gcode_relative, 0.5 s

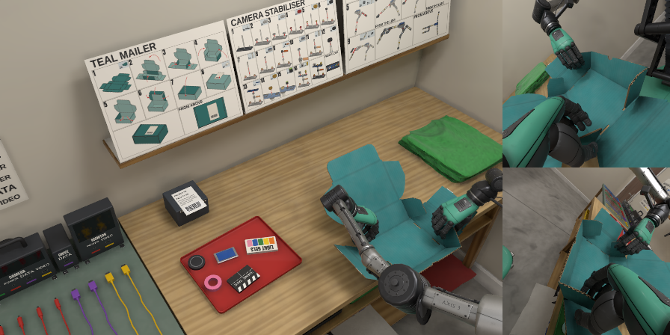R 433 -133 897, 9 -2 -100, 24 97 0, 27, tips 15 26 124, 21 68 125, 4 68 125, -12 69 122, -28 71 109. L 559 117 910, -3 0 -100, 27 96 0, 27, tips 15 -25 124, 21 -68 125, 4 -68 125, -12 -68 122, -27 -70 109. Base. Camera -29 888 2019, 63 -40 -66, -55 -83 -2

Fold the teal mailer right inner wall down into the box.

T1 G91 G1 X0.4 Y0.3 Z-1.5 A0.0 B0.0 C0.0 S26.6
T2 G91 G1 X-0.5 Y0.2 Z-2.0 A0.0 B0.0 C0.0 S27.6
